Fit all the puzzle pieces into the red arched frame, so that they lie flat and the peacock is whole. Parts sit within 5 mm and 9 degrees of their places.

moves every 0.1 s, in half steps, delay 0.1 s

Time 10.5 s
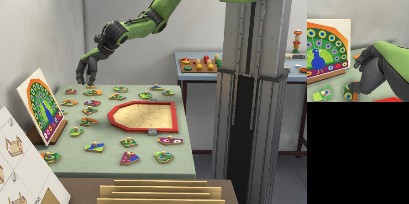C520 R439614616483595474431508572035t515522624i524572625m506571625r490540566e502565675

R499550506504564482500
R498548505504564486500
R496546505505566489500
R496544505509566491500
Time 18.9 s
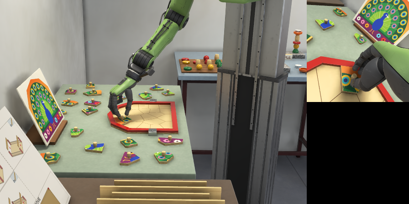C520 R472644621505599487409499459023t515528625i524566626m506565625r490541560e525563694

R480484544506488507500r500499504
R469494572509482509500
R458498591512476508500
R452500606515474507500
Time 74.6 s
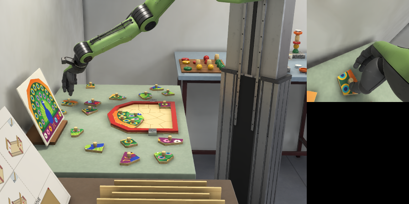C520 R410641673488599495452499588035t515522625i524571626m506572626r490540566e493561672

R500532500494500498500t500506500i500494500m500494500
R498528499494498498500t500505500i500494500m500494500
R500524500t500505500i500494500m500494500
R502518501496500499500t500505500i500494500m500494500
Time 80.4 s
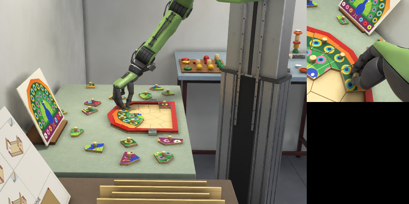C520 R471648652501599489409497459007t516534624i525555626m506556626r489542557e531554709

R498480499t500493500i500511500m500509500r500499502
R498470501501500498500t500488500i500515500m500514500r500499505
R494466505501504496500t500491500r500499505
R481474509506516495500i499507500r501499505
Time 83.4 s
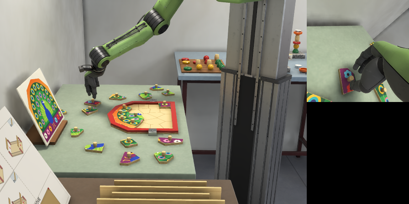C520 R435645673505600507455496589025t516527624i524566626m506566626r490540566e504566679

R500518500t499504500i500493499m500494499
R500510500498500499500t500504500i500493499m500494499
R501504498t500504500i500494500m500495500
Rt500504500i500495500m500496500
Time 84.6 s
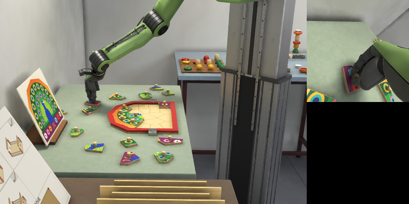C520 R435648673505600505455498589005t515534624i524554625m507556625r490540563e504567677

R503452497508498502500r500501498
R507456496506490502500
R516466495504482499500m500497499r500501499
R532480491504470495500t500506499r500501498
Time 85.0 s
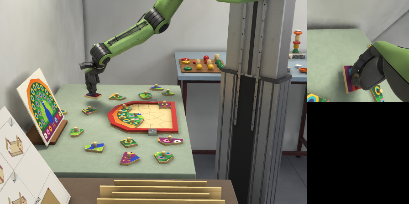C520 R436639673504600509453493588005t515535624i524553625m506555625r490541560e505565683

R542492486501458490500i499497499
R551498484500448487500i499496499
R556500482500442487500t501507498m500496498r499501499
R562502481498438487500
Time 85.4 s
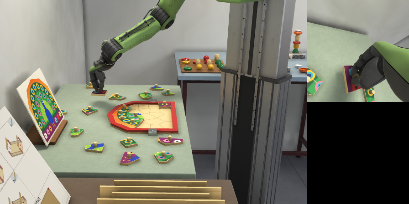C520 R445636671506599512429496570004t515535624i524553625m506555625r490542559e512562693

R565504478498434487500
R568502477498434487500
R570502477498436487500
R572504478495438488500
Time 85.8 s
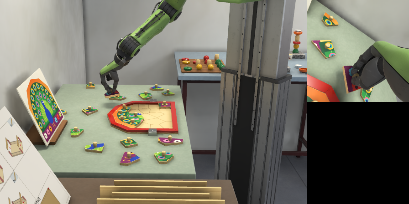C520 R458636667509598515404504529004t515535624i524553625m506555625r489543558e520555705

R574504477495440488500
R578502478495440490500
R582502477493438489500
R587502476492440491500
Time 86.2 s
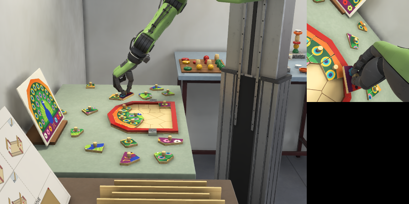C520 R474636662510598517402513483004t515535624i524553625m506555625r489543558e526548714

R593502476489442495500
R597502476484442497500
R603500477481446500500
R603500479480456502500
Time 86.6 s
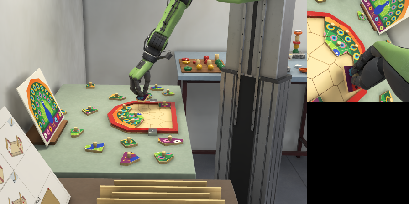C520 R492637656507599513420513441004t515535624i524553625m506555625r489543558e535543719

R594500481479466506500
R574504485483478507500
R551512491489490507500
R526522496494498505500
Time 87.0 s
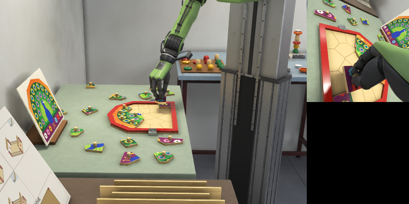C520 R511637651500600501439501421004t515535624i524553625m506555625r489543558e551542720

R508528500497502503500
R501524502499502502500
R501518502
hold
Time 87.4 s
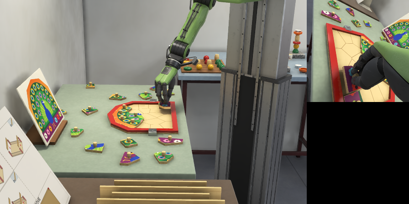C520 R515643651497600499439497421004t515535624i524553625m506555625r489543558e558545716

R501504498500500500500
hold
R500500500
hold
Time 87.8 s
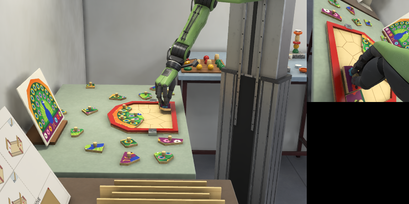C520 R515644651496600499439497421004t515535624i524553625m506555625r489543558e559546716

R501502498501498502500
R501506496
R501508496501498502500
R501508498501498502500
R502508501
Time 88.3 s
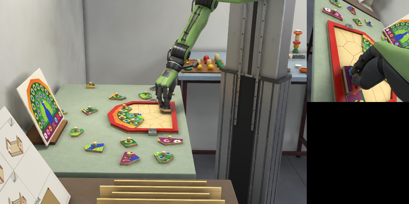C520 R515645650495600499440496420004t515535624i524553625m506555625r489543558e560547715

R503510503
R501508502
R499506502500500500500t500506498r500500499
R500504500
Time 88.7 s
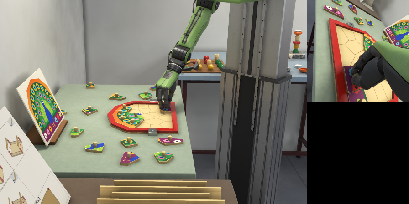C520 R515647651494600500440496420004t515535624i524553625m506555625r489543558e561548714

R500504500
hold
hold
R501500498
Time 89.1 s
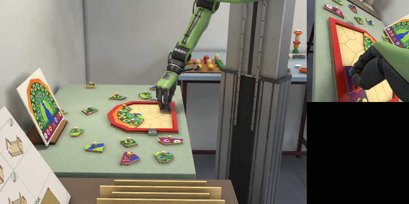C520 R515648651493600500440496420004t515535624i524553625m506555625r489543557e561549713

hold
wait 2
R500502500500500500500t500503499i499498499m500498499
Rt501500500i500500501m500499500
Rt500499500i500502500m500502500
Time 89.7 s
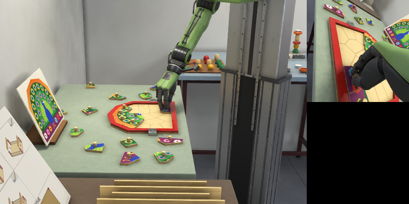C520 R515648651493600500440496420005t514534624i524553625m506555625r489543557e562549713

R500498500t500497500i500503500m500503500
R500490500t500496500i500504499m500504500
R500482500499498498500t500492500i500512500m500509500r500499502
R499474498t500489500i500516500m500514500r500499505
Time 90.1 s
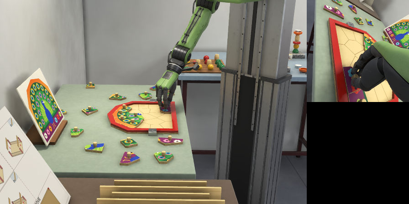C520 R515646651494600500440496420012t515531624i524556625m506559625r489543557e561548713

R497468491t500492500r500499505
R488474471498500501500r501499505
R477486451496504505500r501499504
R467494425496506507500
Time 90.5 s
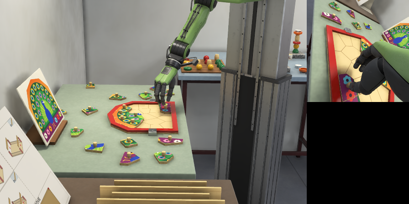C520 R513641646494600498441495420035t514522624i524571625m506572625r490541563e559546716

R461498402495508509500r500499502
R455500388493510508500
R450500384494510506500
R447500381
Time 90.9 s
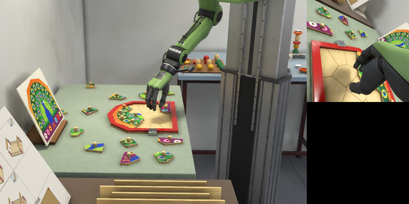C520 R504641625488599495436488424035t514521624i524571625m506572625r490540566e563560702

R447500381499504502500
R449498380
R449498380502498499500
R450500384506494495500
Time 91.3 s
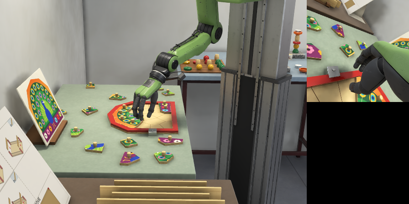C520 R492641599487599494435487425035t514521624i524571625m506572625r490540566e560575678

R452500389506492495500
R459498408506492495500
R470498428506494495500
R482498457503496497500
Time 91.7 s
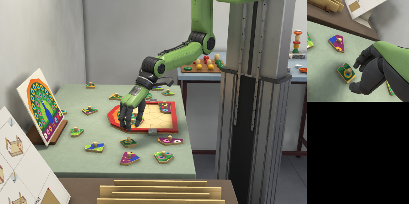C520 R483641578490600499438493422035t514521624i524571625m506572625r490540566e550582655

R492498479502498499500
hold
hold
R501500498
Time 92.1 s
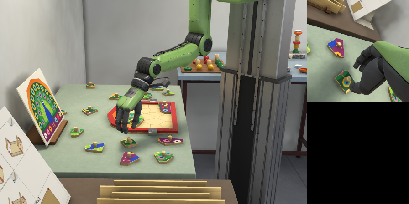C520 R481641574492600500440495420035t514521624i524571625m506572625r490540566e546582648

hold
R500502500t501504500i500496500m500496500
R500514500t501505500i500495500
R498526499i500495500m500496500
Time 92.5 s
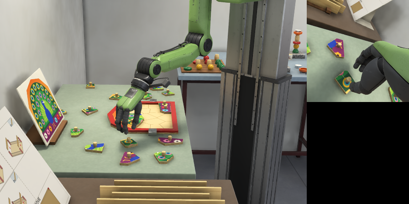C520 R481641573492600500440495420031t515523624i524570625m506570625r490540566e546582648

R498530499t500504500i500495500m500496500
R498528499t500504500i500495500m500496500
R500524500i500495500m500496500
R500518500t500504500i500495500m500496500
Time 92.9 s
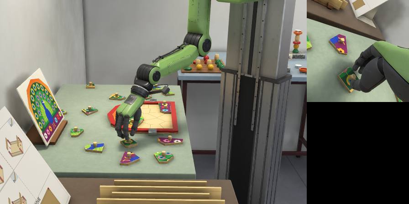C520 R481647573492600500440495421021t515529624i524563625m506565625r490540566e545582647

R500510500498500501500t500504500i500495500m500496500
R500504500t500504500i500495500m500496500
R500502500500500500500t500504500i500495500m500495500
Rt500504500i500494500m500495500
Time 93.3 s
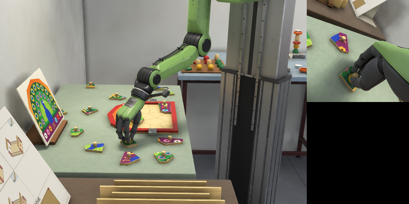C520 R481649573491600499439494421011t515533624i524557626m506560625r490540566e544582647

Rt500504500i500494500m500495500
Rt500499500i499499499m500495500
Rm500495500
R500498500t500503499i499496499m501500500
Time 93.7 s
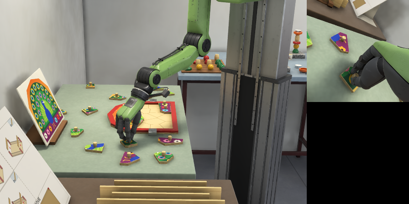C520 R481649573491600499439494421006t515533625i524554626m506554626r490540566e544582647

R499488502t501509498i499494499m500500499r500501499
R502474501r500500497
R502458501m500498499
R503448505t501506499r500500497
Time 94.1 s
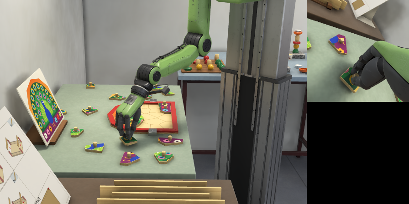C520 R481645573491600499439494421004t514535624i524554626m506555625r490540564e545582647

R510454522498504501500m500497499r500500497
R519468546496506501500r500501498
R536484580495510503500t501507498r500501498
R546496604493510504500
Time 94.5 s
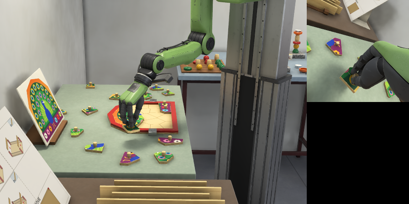C520 R484637580490600498437492423004t514535625i524553626m506555625r490541561e549582654

R548502609493510502500t502508497r500501498
R542502596496506501500i499495498m500497498
R528504565r500501498
R513504533
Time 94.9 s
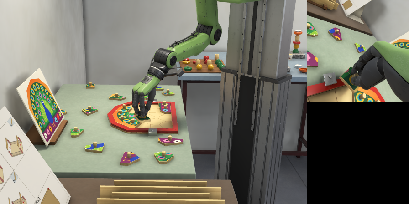C520 R493637602489599494433488427004t515535624i524553626m506554625r490542559e559576676

R503504511
R501502502
hold
hold
R499498502
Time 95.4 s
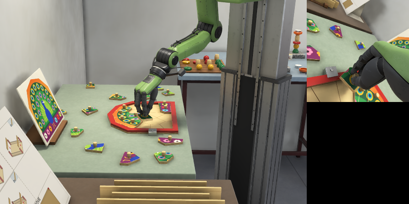C520 R494637604489599494433488427004t515535624i524553626m506555625r490542558e560574681

R498490499e498490501
R500474500e498474499
R500458500500500500500e500460500
R500450500e499456502
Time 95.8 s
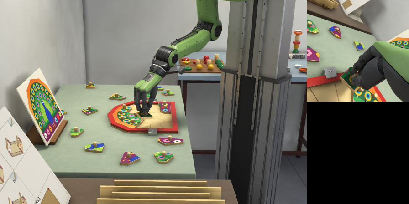C520 R494635604489599495433488427004t515535624i524553626m506555625r490542558e560571681

R500450500e499456502
R500456500e500458500
R501468498e499460496
R501486498e499476496
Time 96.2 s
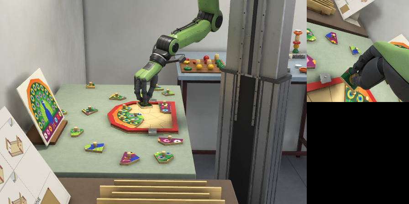C520 R494624604489599495433488427004t515535624i524553626m506555625r490542558e560562681

hold
hold
hold
hold
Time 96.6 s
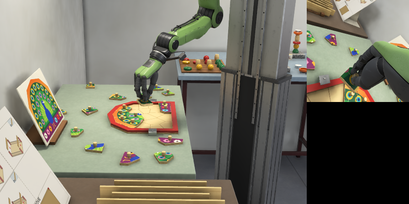C520 R494622604489599495433488427004t515535624i524553626m506555625r490542558e560559680

hold
B500500491
B500500474
R499500502 B500500456
R499500504 B500500443
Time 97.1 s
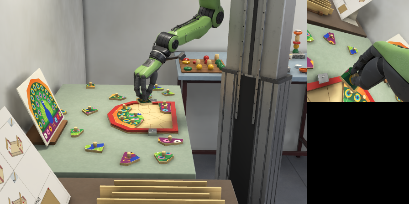C520 R493622607488599495430488429004t515535624i524553626m506555625r490542558e561559681

B500500437
R502498502 B500500438
B500500445
B500500458
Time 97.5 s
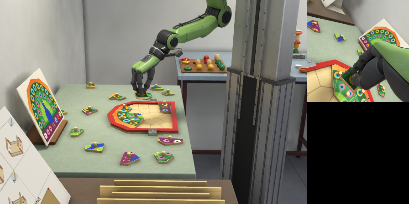C520 R490622625488599497419488443004t515535624i524553626m506555625r490542558e571559685

R498500498 B500500476
hold
R500500496
R500500498
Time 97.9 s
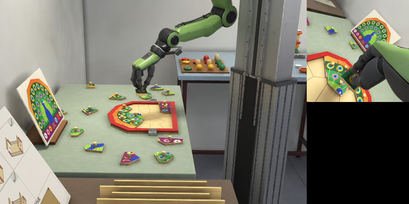C520 R490622633487599498414488450004t515535624i524553626m506555625r490542558e575559687

hold
hold
R504504508
R508510520500502500500
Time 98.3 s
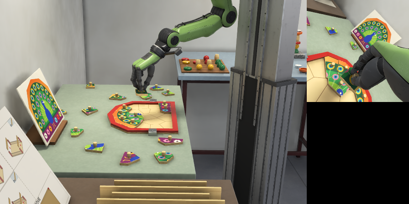C520 R490622632487599498414488450004t515535624i524553626m506555625r490542558e575559686

R518522548498506498500
R528534576496508496500t503508498i499496499
R537544600494510494500
R539548610492512492500
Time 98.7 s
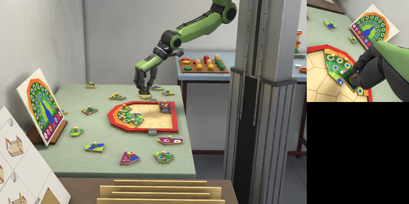C520 R494627642489599497413489453004t515535624i525553626m506555625r490542558e576555695

R533546596494510492500
R524544570496508494500
R512540538498506496500
R504536514
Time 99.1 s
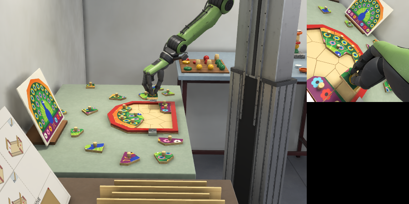C520 R501637662494600493409491460004t516535624i525554626m506554625r490542558e575547708

R500530502500502500500
R500522500
R500512500502500500500t500507498i498494498
hold
